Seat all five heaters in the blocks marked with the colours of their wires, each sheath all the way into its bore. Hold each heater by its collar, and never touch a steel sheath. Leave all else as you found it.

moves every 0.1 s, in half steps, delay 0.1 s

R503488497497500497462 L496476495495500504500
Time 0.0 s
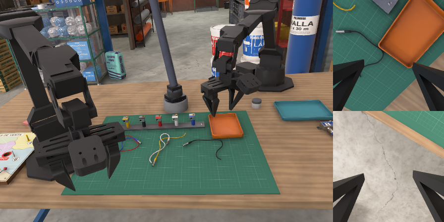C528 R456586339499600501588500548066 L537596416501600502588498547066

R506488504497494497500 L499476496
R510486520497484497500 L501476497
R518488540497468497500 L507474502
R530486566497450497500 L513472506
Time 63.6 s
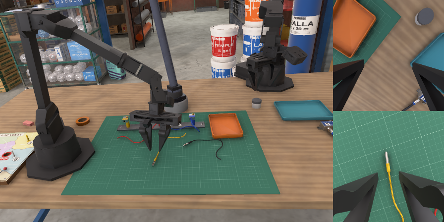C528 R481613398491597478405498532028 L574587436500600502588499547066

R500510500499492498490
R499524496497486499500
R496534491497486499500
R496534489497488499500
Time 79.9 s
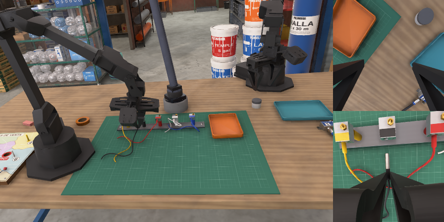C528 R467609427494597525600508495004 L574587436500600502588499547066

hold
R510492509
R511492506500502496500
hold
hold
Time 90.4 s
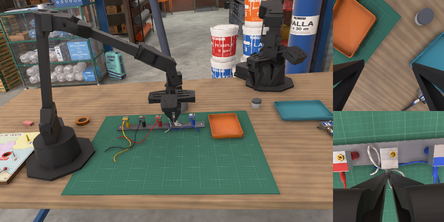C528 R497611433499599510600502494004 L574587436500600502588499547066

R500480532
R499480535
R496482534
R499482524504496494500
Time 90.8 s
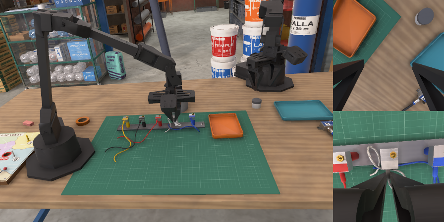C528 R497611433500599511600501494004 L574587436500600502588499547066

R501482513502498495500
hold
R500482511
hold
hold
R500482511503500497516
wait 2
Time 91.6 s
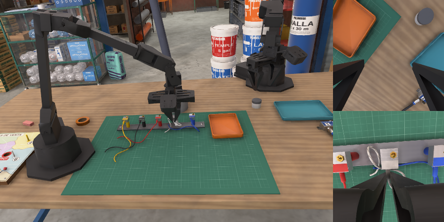C528 R497611433500599511600500494005 L574587436500600502588499547066

hold
hold
hold
hold
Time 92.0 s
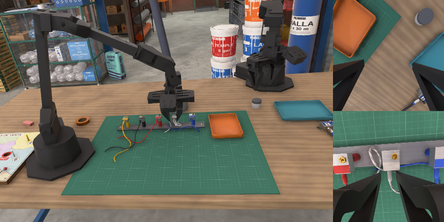C528 R496611434500599511600501494020 L574587436500600502588499547066

hold
R505484507500498496508
hold
hold
hold
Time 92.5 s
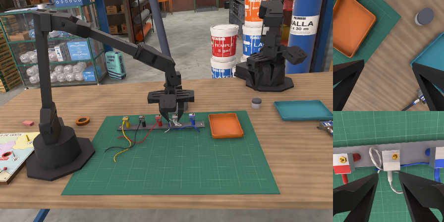C528 R496611434499599511600501494028 L574587436500600502588499547066

R510478505502500493500
R520468501505500492500
R524464506507500491500
R525468514508498493500
R524474518508498493500
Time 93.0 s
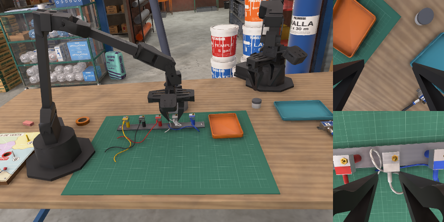C528 R497610434499599513600501494028 L574587436500600502588499547066

R522480519
R519484516
R516486513504498494500
hold
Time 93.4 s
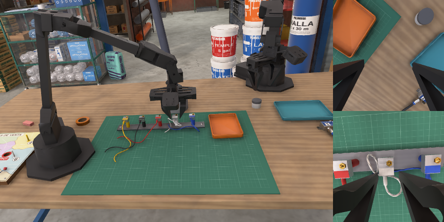C528 R498609436500599515600500494028 L574587436500600502588499547066

hold
hold
R505496507501498497500
R498504505502498499500
R496510506
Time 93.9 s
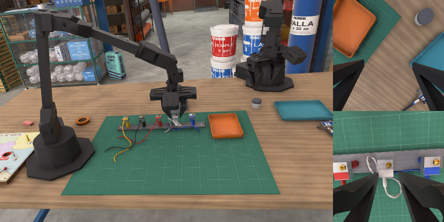C528 R499609436501599516600500494028 L574587436500600502588499547066

R495512504
R498510505
R501504508
R508496510501500497500
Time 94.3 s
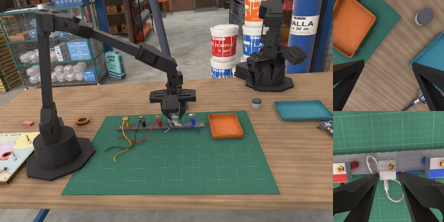C528 R498611436500599516600501494028 L574587436500600502588499547066

R513490512502500495500
R514486514502502495500
R517484515
hold
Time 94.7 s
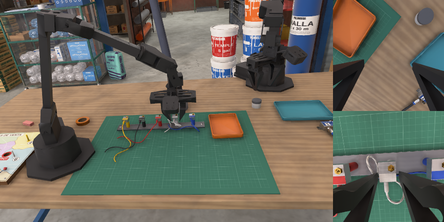C528 R498612437500599516600501494028 L574587436500600502588499547066

hold
hold
hold
hold
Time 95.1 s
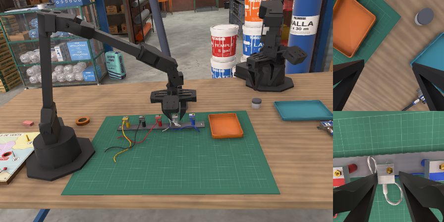C528 R498612437500599516600501494028 L574587436500600502588499547066

hold
hold
hold
hold
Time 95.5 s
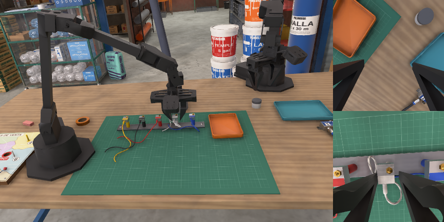C528 R498612437500599516600501494028 L574587436500600502588499547066

hold
hold
hold
hold
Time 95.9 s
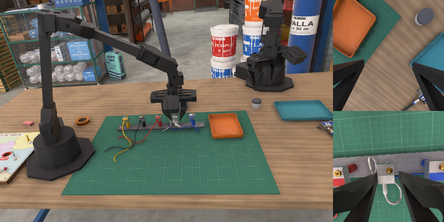C528 R498612437500599516600501494028 L574587436500600502588499547066

hold
hold
hold
hold
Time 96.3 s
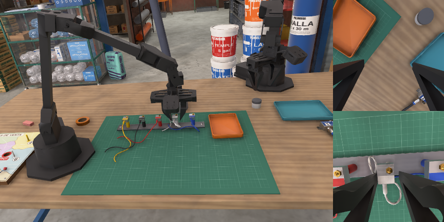C528 R498612437500599516600501494028 L574587436500600502588499547066

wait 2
R510484509
R510472509500500494500
R508460505
R505460490498500494500
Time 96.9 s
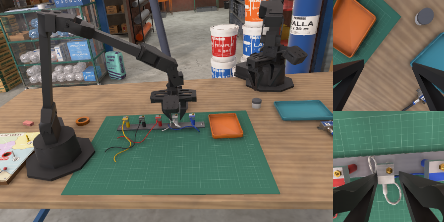C528 R498612437500599516600501493028 L574587436500600502588499547066

R501464474498500494500
R500472468497500493500
R500484468
R497496482497500497500
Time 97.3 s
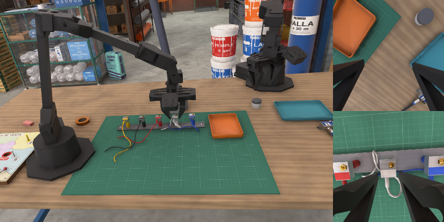C528 R498609435500599514600501494028 L574587436500600502588499547066

R497504497497498497500
hold
R500500506499498498500
hold
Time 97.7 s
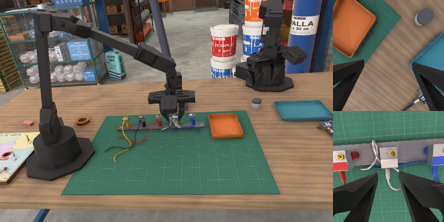C528 R497611433500599512600501494028 L574587436500600502588499547066

R500496506
R500494506501498497472
hold
hold
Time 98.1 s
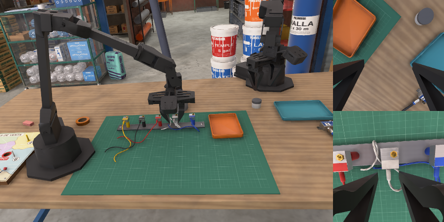C528 R497611433499599512600501494026 L574587436500600502588499547066

hold
hold
hold
hold
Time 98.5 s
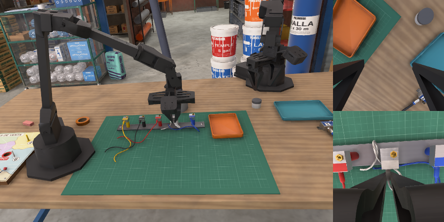C528 R497611433500599512600501494004 L574587436500600502588499547066

hold
R505488519503498497500
R508486531
R509482535504498494500
R508480538504496494500
R508482538
R506484538
R507484529504496494500
R507482519502498495500
R508482516
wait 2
R508482516502498495516
hold
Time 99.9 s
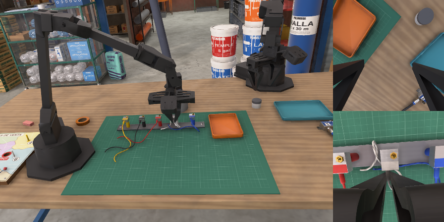C528 R497611433499599512600501494004 L574587436500600502588499547066

hold
R511482511502500495500
hold
hold
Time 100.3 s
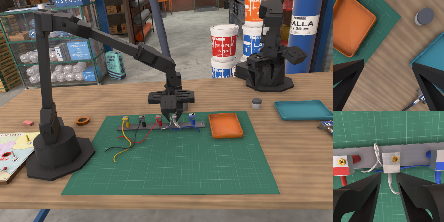C528 R496611434499599512600502494020 L574587436500600502588499547066

R514466499503500492530
R513450490505500492500
R502434482515500490500
R487422477527502487500
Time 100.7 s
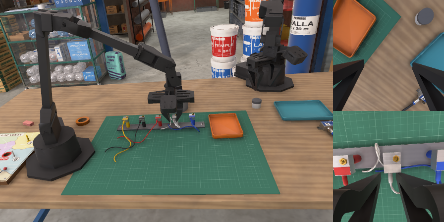C528 R496611434498599513600502495020 L574587436500600502588499547066

R462420478541504489500
R437428486548504490500
R429438493548504490500
R435448497542504492500
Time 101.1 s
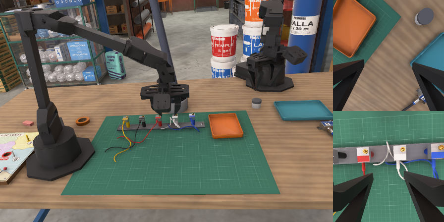C528 R491601431502595530600500495046 L574587436500600502588499547066

R448460499532504494500
R463468499524504495500
R478476500
hold
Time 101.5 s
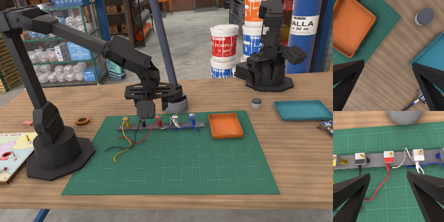C528 R482596431504588547600499494050 L574587436500600502588499547066

hold
hold
hold
hold
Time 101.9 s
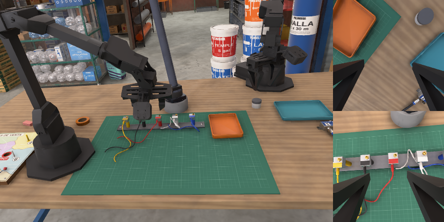C528 R480595431504587550600499493050 L574587436500600502588499547066

hold
hold
hold
hold
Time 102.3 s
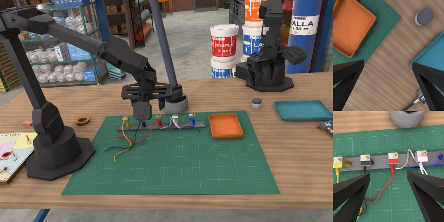C528 R480595431504587550600499493050 L574587436500600502588499547066

hold
hold
hold
hold
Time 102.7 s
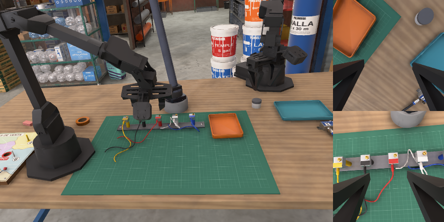C528 R480595431504587550600499493050 L574587436500600502588499547066

hold
hold
hold
hold
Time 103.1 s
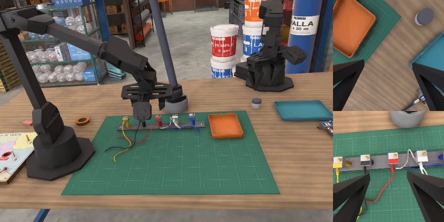C528 R480595431504587550600499493050 L574587436500600502588499547066

done
